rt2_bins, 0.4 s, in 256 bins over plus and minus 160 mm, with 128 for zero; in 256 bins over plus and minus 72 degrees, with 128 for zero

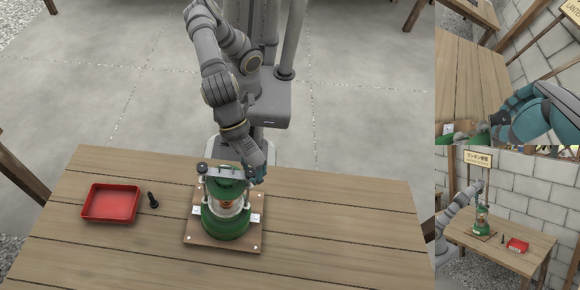R 548 57 289, 0 -1 -100, 71 70 -1, 20, tips 12 23 104, 18 55 105, 3 55 105. Base. Camera 907 44 868, -59 -11 -80, -15 99 -2

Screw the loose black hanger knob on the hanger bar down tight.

0 128 128 127 128 128 48 241 128 129 128 128 128 128 128 128 128 128 128 128
